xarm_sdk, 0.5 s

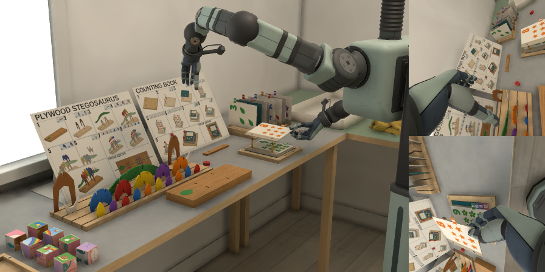R 499 -74 95, 67 74 2, 10 -6 -99, 0, tips 12 35 104, 20 45 105, 6 45 106, -8 36 47. L 530 372 325, 0 0 -100, -91 41 1, 81, tips 13 10 103, 18 -89 104, 3 -89 105, -11 -90 102. Base. Camera -914 1408 694, 76 -57 -30, -60 -80 0
right.set_servo_cartesian([498.7, -73.7, 95.1, -88.8, -6.5, -42.5])
right.set_gripper_position(0)
right.move_thumb(12.2, 34.9, 104.0)
right.move_index(19.6, 45.1, 104.6)
right.move_middle(5.6, 45.2, 105.5)
right.move_ring(-8.4, 35.7, 47.3)
left.set_servo_cartesian([530.2, 372.0, 325.1, 179.6, 0.1, -114.1])
left.set_gripper_position(850)
left.move_thumb(12.6, 10.3, 103.3)
left.move_index(17.7, -89.0, 104.3)
left.move_middle(3.4, -89.5, 105.3)
left.move_ring(-10.6, -90.1, 102.1)
base.move(0.0, 0.0, 0.0)

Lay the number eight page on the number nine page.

right.set_servo_cartesian([498.3, -73.3, 77.1, -88.8, -6.4, -42.1])
right.move_thumb(12.7, 50.0, 97.9)
right.move_index(18.2, 38.3, 101.7)
right.move_middle(4.8, 37.7, 102.0)
right.move_ring(-8.4, 35.8, 47.2)
left.set_servo_cartesian([530.1, 372.0, 325.1, 179.6, 0.2, -114.1])
base.move(0.1, -0.1, 0.0)
